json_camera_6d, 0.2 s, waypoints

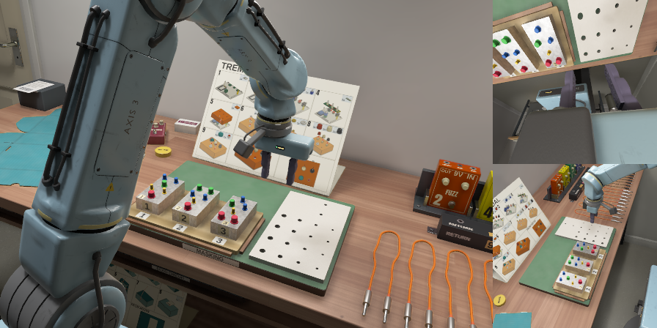R 43 16 819, -7 88 48, 91 25 -32, 41. Base. Camera 1441, 6 -88 -47
{"arm": {"position": [0.043, 0.016, 0.819], "rotation": [0.400, -0.416, 0.816, 0.914, 0.247, -0.323], "gripper": 0.041}, "base": [0.000, 0.000, 0.000]}

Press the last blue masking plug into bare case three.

{"arm": {"position": [0.047, 0.013, 0.813], "rotation": [0.399, -0.415, 0.817, 0.914, 0.245, -0.322], "gripper": 0.041}, "base": [0.000, 0.000, 0.000]}
